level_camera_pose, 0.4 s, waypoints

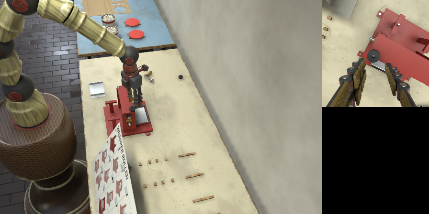R -92 954 897, 5 100 0, -70 3 71, 40. Base. Camera 1176, 3 74 67, 100 -4 0
R477739474505600500430503571040 B500500500

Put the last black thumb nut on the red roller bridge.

R487736491519598505407516534047
